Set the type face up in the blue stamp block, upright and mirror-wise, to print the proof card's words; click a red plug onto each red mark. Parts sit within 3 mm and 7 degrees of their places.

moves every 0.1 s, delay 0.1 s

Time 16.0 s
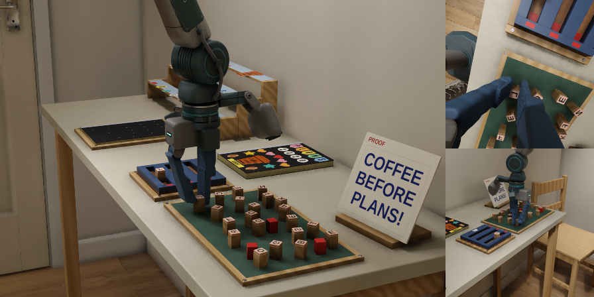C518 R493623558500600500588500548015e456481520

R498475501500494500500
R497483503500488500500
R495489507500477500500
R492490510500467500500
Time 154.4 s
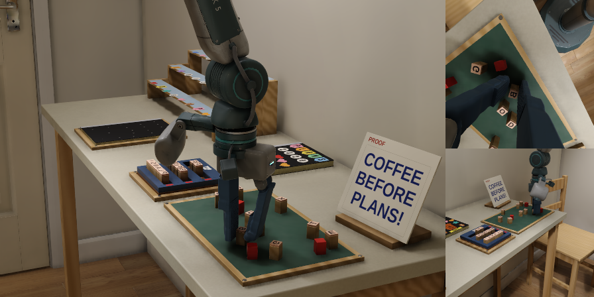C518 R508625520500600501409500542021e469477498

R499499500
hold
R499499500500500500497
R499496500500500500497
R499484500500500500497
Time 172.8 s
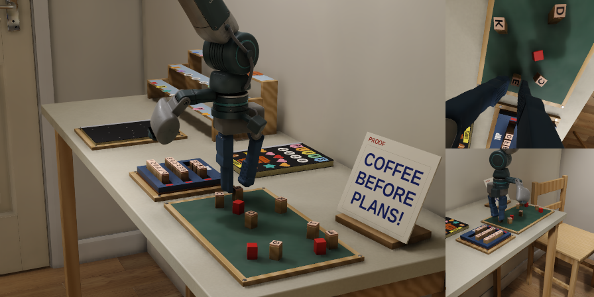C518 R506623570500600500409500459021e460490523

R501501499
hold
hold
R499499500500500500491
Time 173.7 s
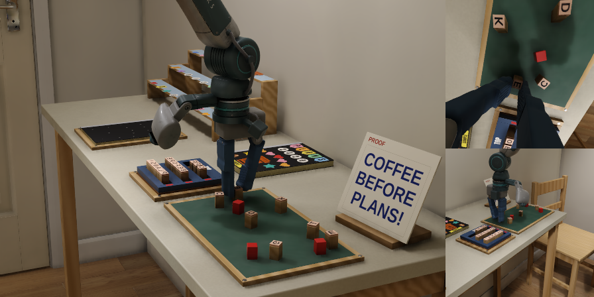C518 R507624570500600500409500459015e460491524

R500495499500500500496
R499484499
R498473500
R496475504
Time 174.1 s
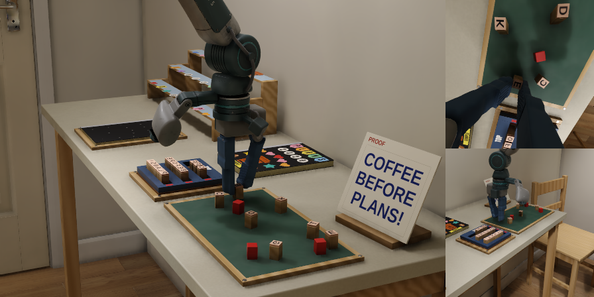C518 R507620570501600500409501459015e458487522

R493483510
R488489521
R482490530
R476493538
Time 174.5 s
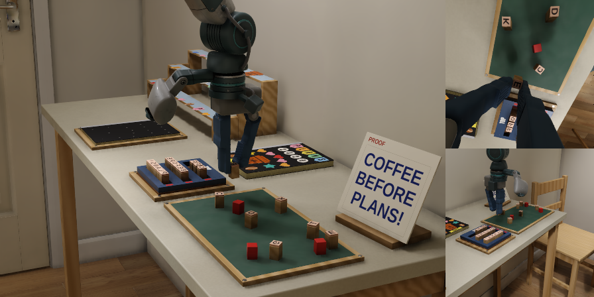C518 R503613577500600500409500459015e454485526

R473496543
R473498544
R474499543
R476502539
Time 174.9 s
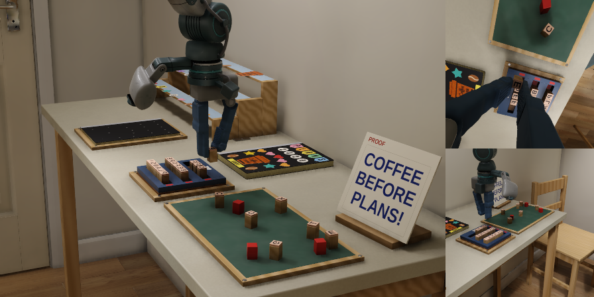C518 R493612593500600500409500459015e448489533

R479505534
R485507523501499500500
R491506513
R496504505
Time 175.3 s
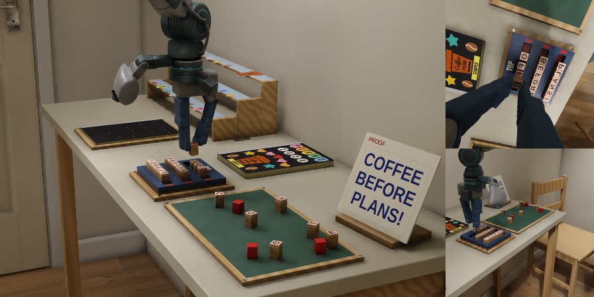C518 R483615609501600500409500458015e442498541

hold
R500500498
hold
hold
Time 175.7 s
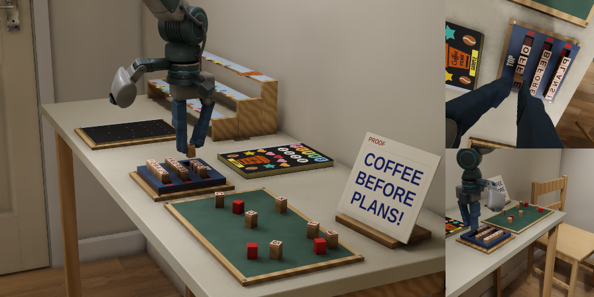C518 R483616610500600500409500458015e442498541

hold
R500498499
hold
R500501499
R500503499
R500504499
R500504498
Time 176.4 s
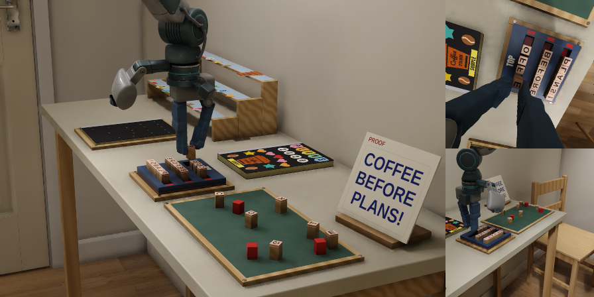C518 R483617610500600500409500458015e443499542

R499504498
R499504499
R500504499
R500504499
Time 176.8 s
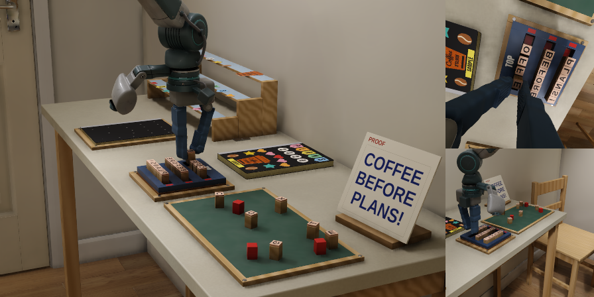C518 R483620610500600500409500458015e443502542

R500504498
R500504498
R500504498
R500502499
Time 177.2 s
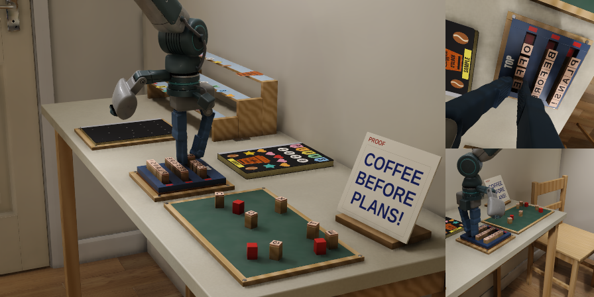C518 R483622610500600500409500458015e443503543

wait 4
R500499498
hold
R500498498
hold
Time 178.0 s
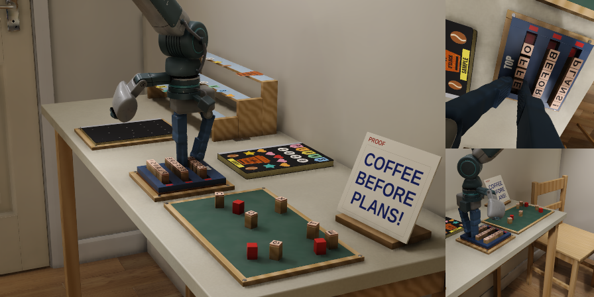C518 R483623610500600500409500458015e443503543

hold
hold
R500499498500500500510
R500499498500500500506
hold
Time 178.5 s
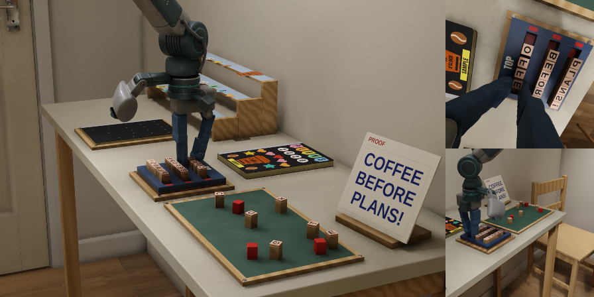C518 R483623610500600500409500458020e443503543

R500498499
hold
R499497498
R499493498
R499486499
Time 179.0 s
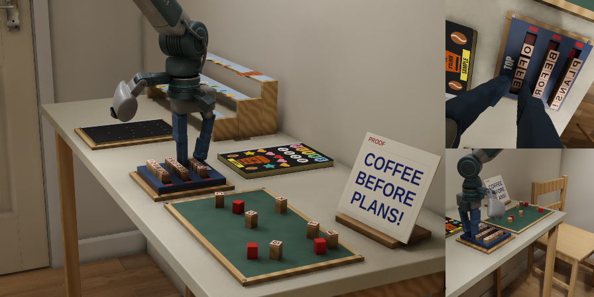C518 R483623610500600500409500458021e443503542

R501482497500501500500
R504483491500504500500
R511487483500508500500
R520489472500514500500
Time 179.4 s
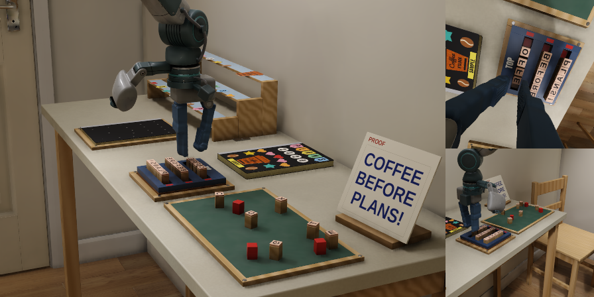C518 R483617608501600500408501461021e443498541

R527490462500520501500
R532492453500524500500
R535495449500526500500
R536497449500526500500
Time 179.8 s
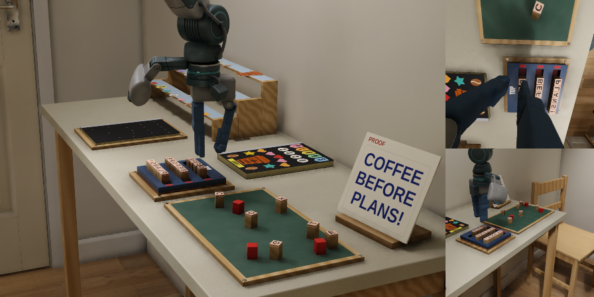C518 R497613590500600500400500493021e452489530

R536498448500526500500
R536499449500527500500
R536499449499527500500
R536499449499526500500
